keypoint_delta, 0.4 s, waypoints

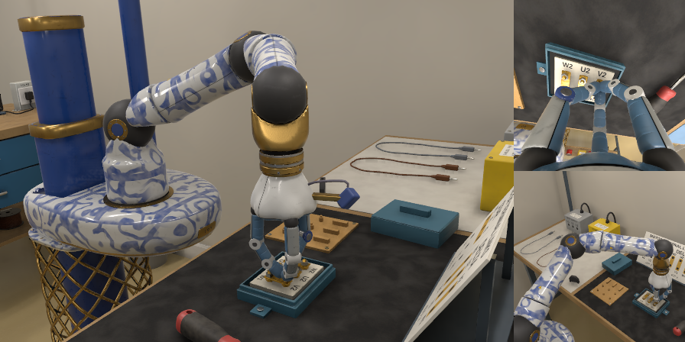R 24 351 626, 0 100 -1, -74 -1 -67, 0, tips 0 -5 145, 7 4 145, -6 5 145. Base. Camera 402, -2 31 95, 100 5 0

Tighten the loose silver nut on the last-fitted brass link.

R501505501505500483495500516t500505497i492495495m507495496 B500500500
